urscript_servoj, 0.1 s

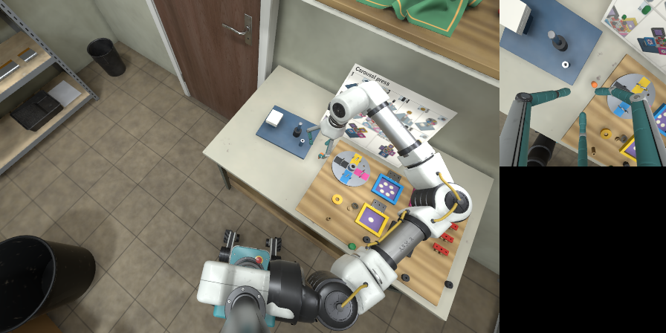R joints 104 49 -87 91 -87 98 -26, 576 -219 141, 2 -1 -100, -37 -93 0, 57, tips 0 -35 199, 30 18 199, -30 17 199. Torso joints 261. Base. Camera 136 1 959, 35 6 -93, 16 -99 0
servoj([1.8098, 0.8625, -1.5186, 1.5891, -1.5143, 1.7045, -0.4579])
rq_move(171)
set_thumb([0.000, -0.035, 0.199])
set_index([0.030, 0.018, 0.199])
set_middle([-0.030, 0.017, 0.199])
set_torso([0.261])
set_base([0.000, 0.000, 0.0000])

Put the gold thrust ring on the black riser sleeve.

servoj([1.7659, 1.0639, -1.5167, 1.8158, -1.5226, 1.6789, -0.4347])
set_middle([-0.030, 0.018, 0.199])
set_base([0.000, 0.000, -0.0003])
